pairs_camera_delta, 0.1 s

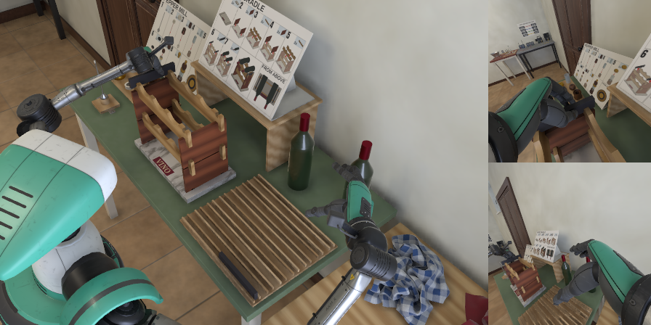R 168 58 1029, -52 -11 85, 54 -81 23, 96, tips 15 -12 123, 21 106 124, 4 106 125, -13 107 122, -28 104 102. L -286 -315 1648, 29 34 89, 52 73 -45, 8, tips 15 -33 125, 21 -56 125, 4 -55 125, -13 -51 122, -27 -52 109. Base. Camera 2087, 0 -70 -71

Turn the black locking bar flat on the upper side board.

R: position x=+0 y=+0 z=+0 thumb thumb_x=+0 thumb_y=+0 thumb_z=+0 | L: position x=-1 y=+3 z=+3 grip=-8 thumb thumb_x=-1 thumb_y=-13 thumb_z=-4 index index_x=-1 index_y=+8 index_z=-3 middle middle_x=+0 middle_y=+1 middle_z=+0 ring ring_x=+1 ring_y=+3 ring_z=-2 little little_x=+0 little_y=+0 little_z=+0
